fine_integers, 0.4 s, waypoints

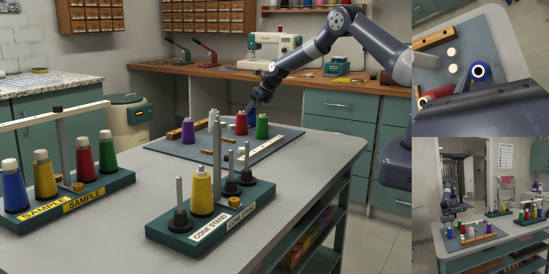R 761 -198 880, 56 -2 -83, -4 -100 0, 44. Base. Camera -32 1207 1274, 56 -77 -31, -81 -59 -1
76051,-19834,88031,29941,-575,9136,4394,0,0,0

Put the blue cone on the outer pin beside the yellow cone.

76008,-19808,88035,29953,-570,9107,3318,0,-6,0
